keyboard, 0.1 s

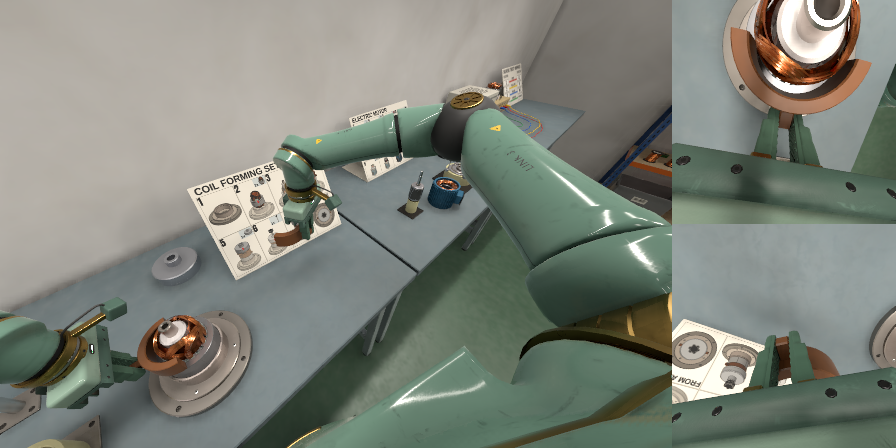R -74 423 409, 2 100 0, -31 1 -95, 13. L -379 489 114, 15 98 13, 65 0 -76, 13. Base. Camera 617, 0 69 72, 100 0 0

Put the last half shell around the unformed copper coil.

R> x13 L> d1 f1 w1 x13
